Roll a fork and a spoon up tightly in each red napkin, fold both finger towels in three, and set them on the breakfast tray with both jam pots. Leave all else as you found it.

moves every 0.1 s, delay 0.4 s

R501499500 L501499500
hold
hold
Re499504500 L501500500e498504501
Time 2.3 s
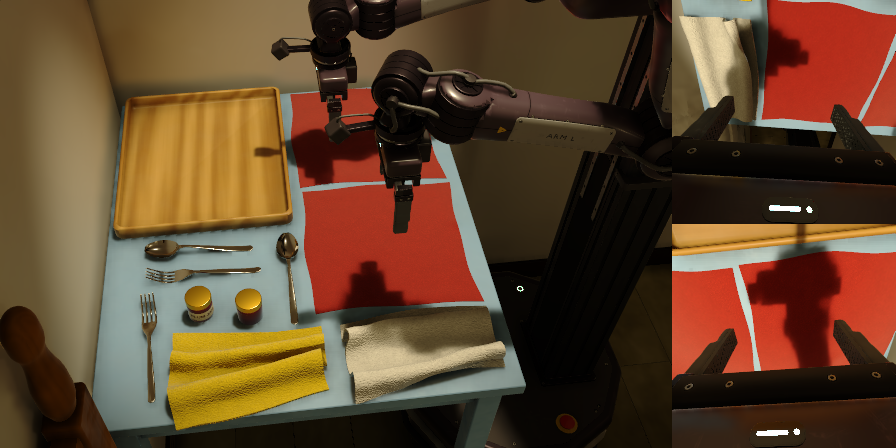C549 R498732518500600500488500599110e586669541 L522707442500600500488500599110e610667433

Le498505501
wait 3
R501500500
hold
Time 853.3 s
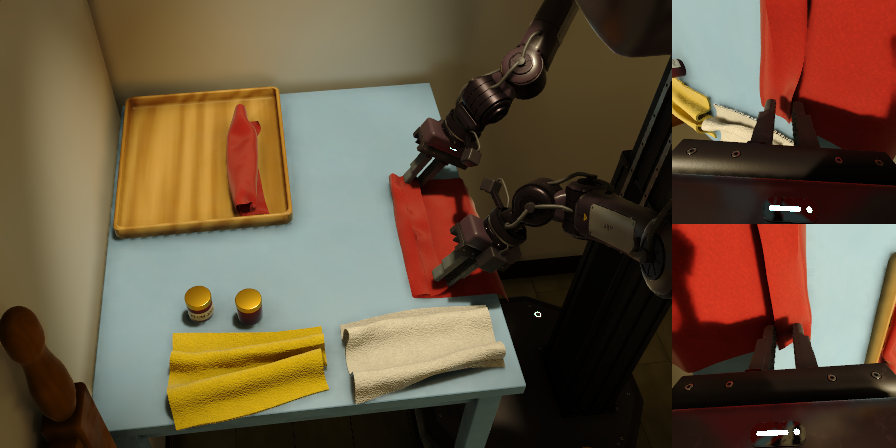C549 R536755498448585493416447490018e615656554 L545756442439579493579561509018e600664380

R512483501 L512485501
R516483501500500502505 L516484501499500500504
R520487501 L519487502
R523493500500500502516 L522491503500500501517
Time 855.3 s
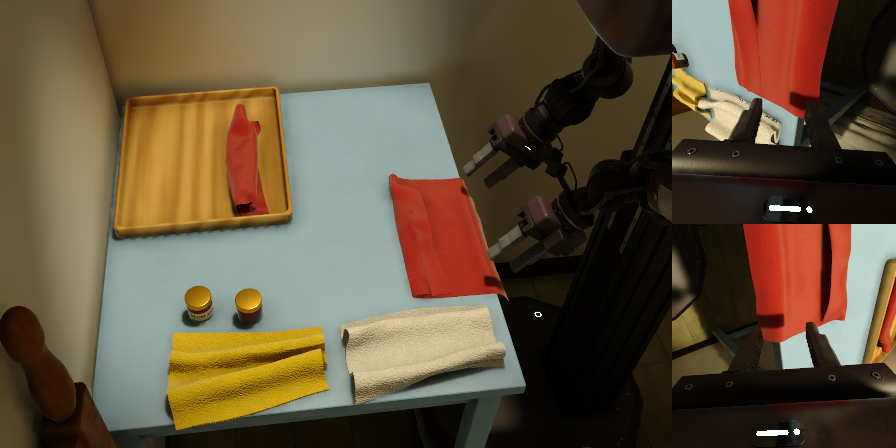C549 R566752497437577492423437491051e629648554 L570749445436576492576565508048e615664384

hold
hold
R499500500
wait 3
R502502500500500501503 L501502498503497500500
R503505501 L503505496505494500500
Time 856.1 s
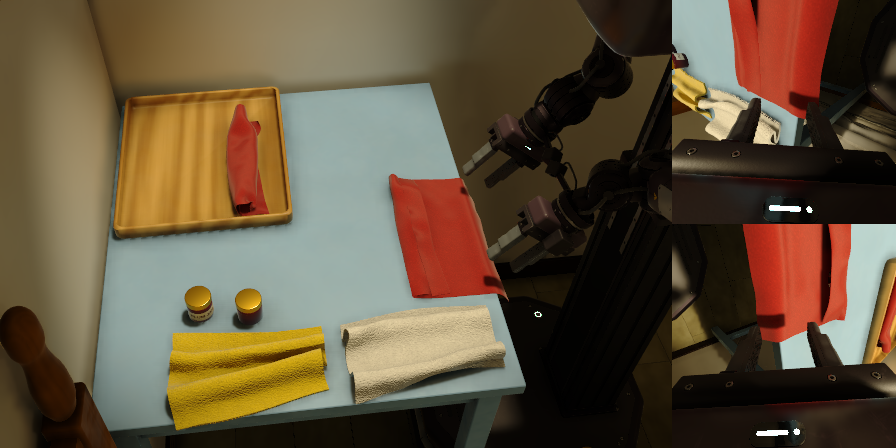C549 R566752497437577492423437491051e629648554 L570749445436576492576565508051e615664384

R502503500500500501500 L503504497504496500500e494501498
L501501499e483502498
Le479502499
R500500500 Le480502501
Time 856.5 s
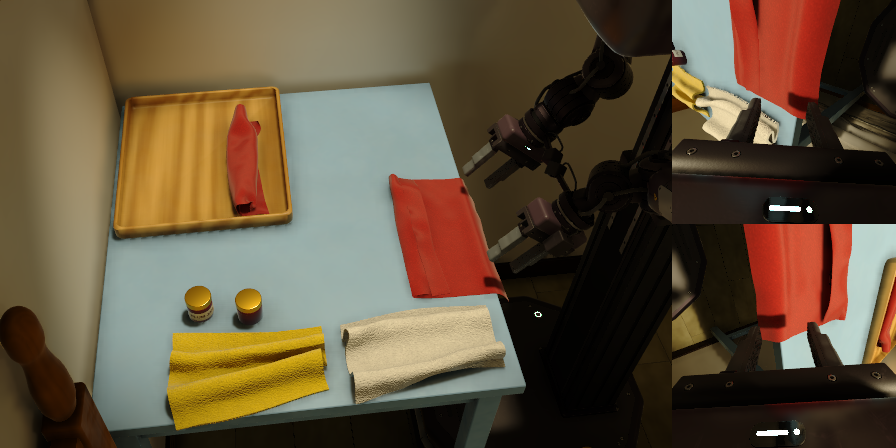C549 R566752497437577492424436491051e629648554 L570750445436576492575564513051e615664384

R500503500500500500504 L501502500501499500503e486502502
R501508501499500502500 L504508498503495500500e499501502
R502509501499500503500 L505510497505494500500e504501502
R502505500 L504506498e497501501
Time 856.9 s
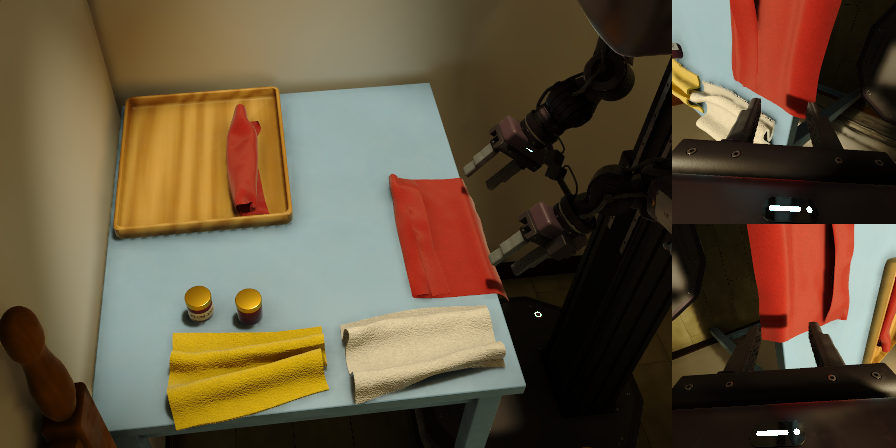C549 R567753497436576492424436491054e629648554 L571750444436576493575564516051e610664383

Le489501501
R500501500 L499500500500500500500e487501502
R500506501500500501503 L501506500501499501500e494502505
R500512501500500503500 L504513500502497502500
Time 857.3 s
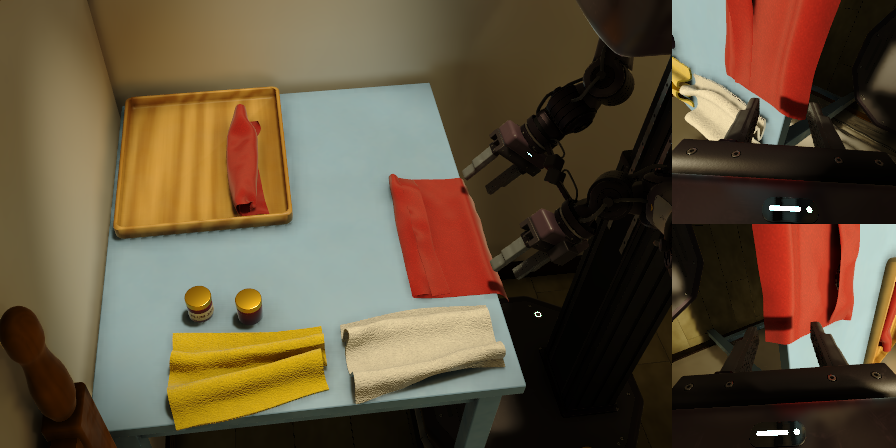C549 R567756498434575492426434491058e628649552 L572753444436577493574563523054e607665384

R499514500500500503500 L504516500501498502500
R498513499500500503500 L501516500
R498511499500500502503 L498513499500500501500
R497508500500500502500 L497510499
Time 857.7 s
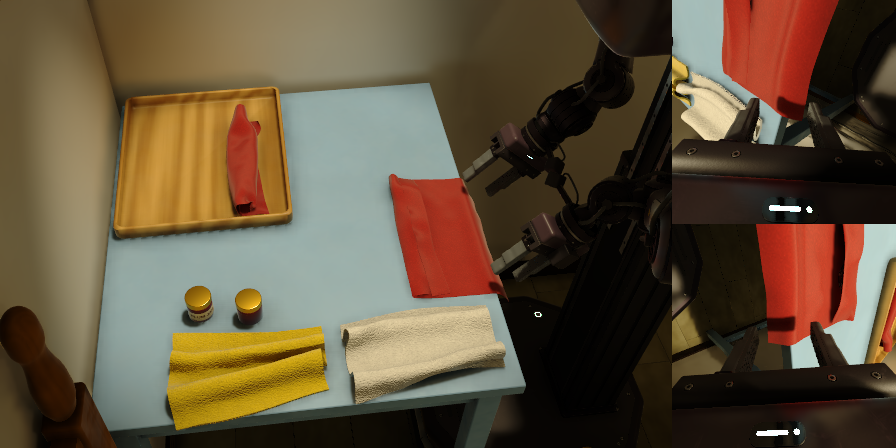C549 R567758498433574492427433491058e628650551 L572756444435576493573564525054e603666385

R498504500 L499506500
R499502500 L500502500
hold
hold
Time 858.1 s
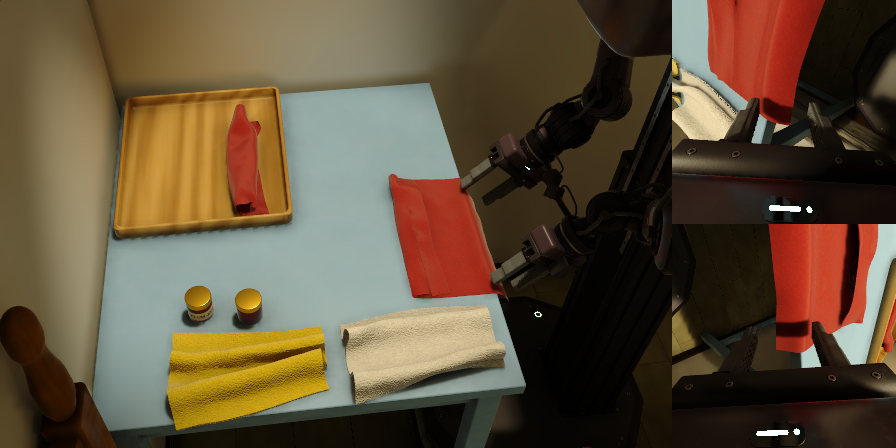C549 R566763498430571491430430491061e627653546 L572762443434574492571566526054e605667389

hold
R497499500 L497500499
R493499499 L494500499
R489500499 L491499499
R488499498500500500497 L489499499500500500497
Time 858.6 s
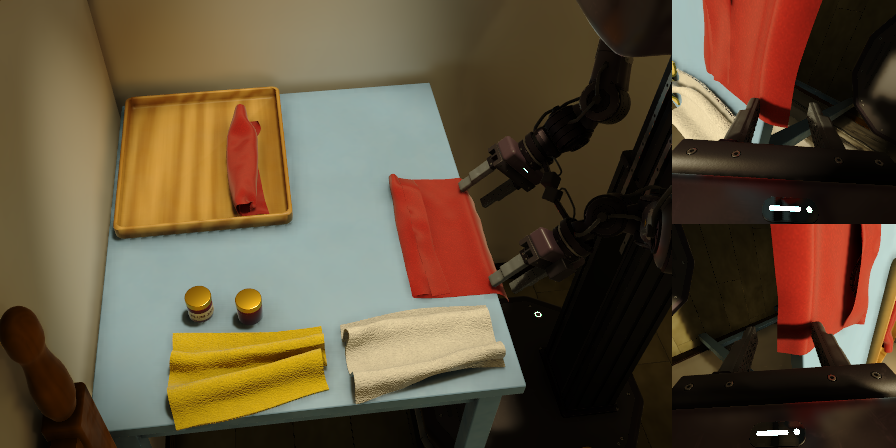C549 R566764498430570491430429492061e626654545 L572763443434575492571566526054e605667390

R488496498 L488498499
R491493499 L490495499
R496490500 L495492499
R500488499500500500497 L499490499500500500497
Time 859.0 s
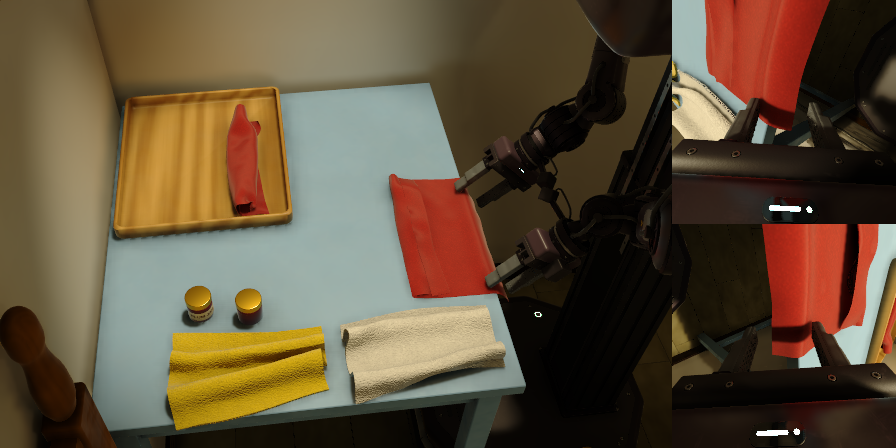C549 R563764498430570492430429491061e625655545 L570763443434575492571566526054e604667389

R503489500 L502490500
R504491500500500500497 L502492500
R502494500 L501495500
R500498500499501500497
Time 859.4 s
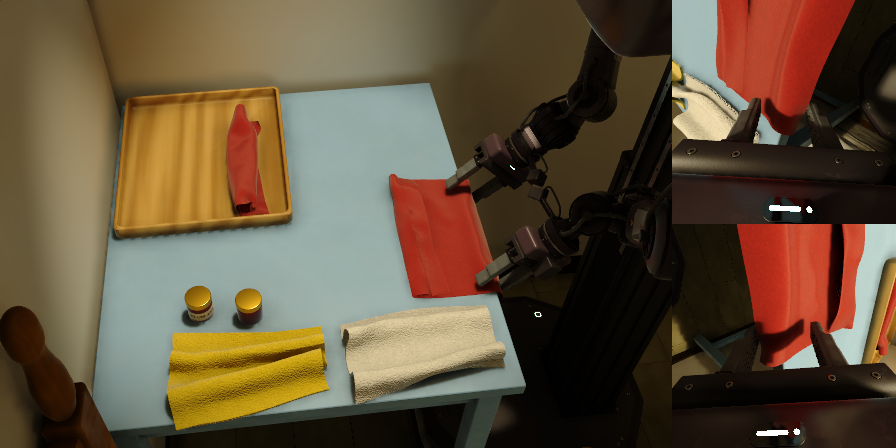C549 R559762497430571491430429491058e624654547 L566761443434575492571565526051e603666387

hold
R500500500500500500497 L500500500500500501497
hold
L501500500500500500497
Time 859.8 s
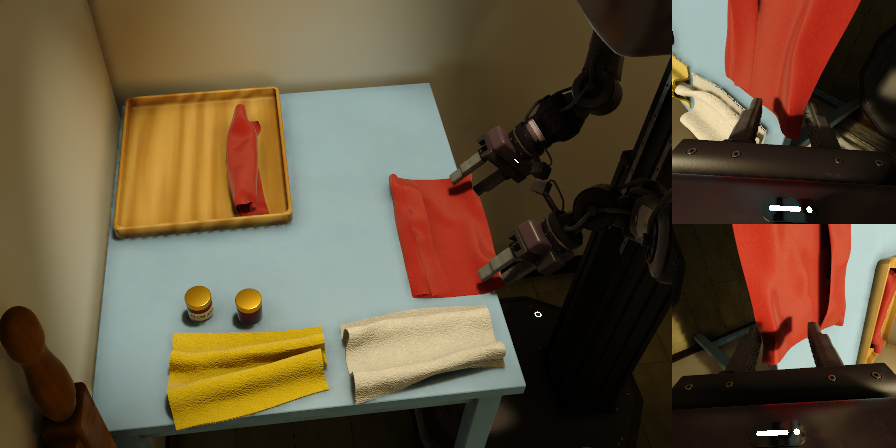C549 R560757497430571491430429491052e626652549 L566757443434575493571565526048e602666386

R501500500500500500497
L500500500500500500497
R500500500500500500497 L500500500500500500497
L500500500500500500497
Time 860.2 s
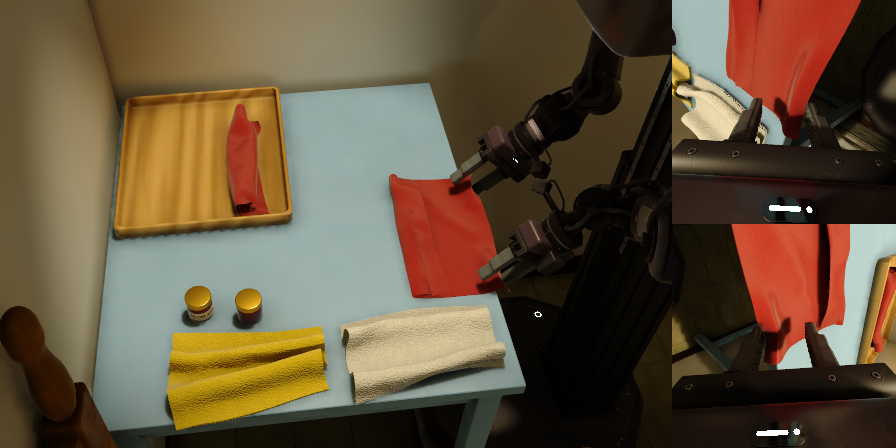C549 R560757497430571492430429492046e626652549 L566757443433574492570566526048e603666386

R500500500500500500497 L500499500500500500497
L500499500500500500497
R500499499500500500497 L500500499500500500497
L500500499500500500497
